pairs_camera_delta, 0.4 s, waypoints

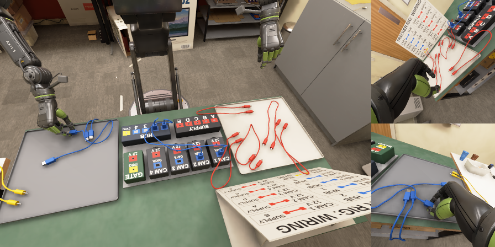R -456 31 685, 30 63 72, -4 76 -65, 4, tips 16 33 124, 16 59 125, 7 45 63, -10 43 56, -22 42 51. L 303 -245 697, 13 55 82, -5 -83 56, 12, tips 15 -27 124, 15 -66 125, 6 -43 74, -10 -41 66, -21 -39 59. Base. Camera 625, 5 -56 -82

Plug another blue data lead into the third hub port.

R: position x=-1 y=+1 z=+2 rotation rx=+0.2 ry=-0.1 rz=+0.1 grip=-3 thumb thumb_x=+0 thumb_y=-1 thumb_z=+0 index index_x=+0 index_y=+1 index_z=+0 middle middle_x=+0 middle_y=-1 middle_z=+0 ring ring_x=+0 ring_y=+0 ring_z=+0 little little_x=+0 little_y=+0 little_z=+0 | L: position x=+0 y=+0 z=+0 grip=+1 thumb thumb_x=+0 thumb_y=+0 thumb_z=+0 index index_x=+0 index_y=+0 index_z=+0 middle middle_x=+0 middle_y=+0 middle_z=+0 ring ring_x=+0 ring_y=+0 ring_z=-1 little little_x=+1 little_y=+1 little_z=-1 | base forward=+0 left=+0 turn_left=+0.0
